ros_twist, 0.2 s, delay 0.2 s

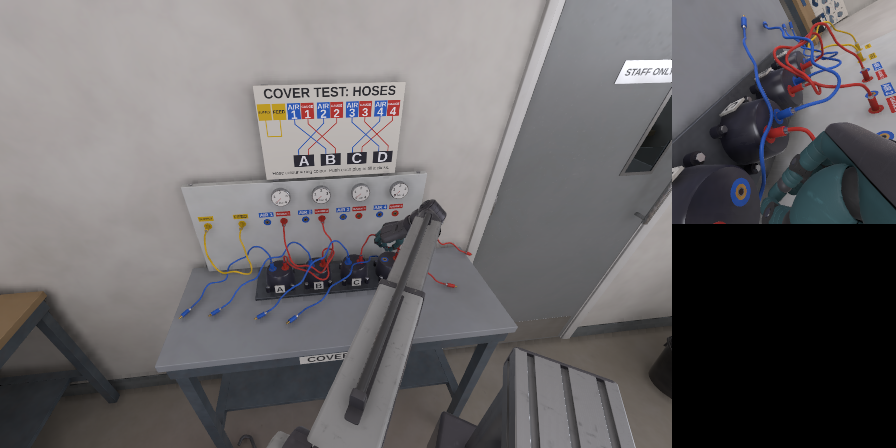R 187 -768 983, 17 -34 -92, 89 46 0, 7, tips 22 41 121, 21 53 120, 4 74 123, -13 74 120, -27 76 107. Base. Head -64 35. Camera -10 89 1696, 35 -74 -58, -90 -43 0

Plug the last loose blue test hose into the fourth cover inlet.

twist: {linear: {x: -0.016, y: 0.029, z: 0.035}, angular: {x: 0.00, y: 0.00, z: 0.00}}
gripper: {position: 0.000}
thumb: {thumb_x: 0.000, thumb_y: 0.000, thumb_z: 0.000}
index: {index_x: 0.000, index_y: 0.000, index_z: 0.000}
middle: {middle_x: 0.000, middle_y: 0.000, middle_z: 0.000}
ring: {ring_x: 0.000, ring_y: 0.000, ring_z: 0.000}
little: {little_x: 0.000, little_y: 0.000, little_z: 0.000}
cmd_vel: {linear: {x: 0.000, y: 0.000}, angular: {z: 0.00}}
head: {pan: 0.00, tilt: 0.00}
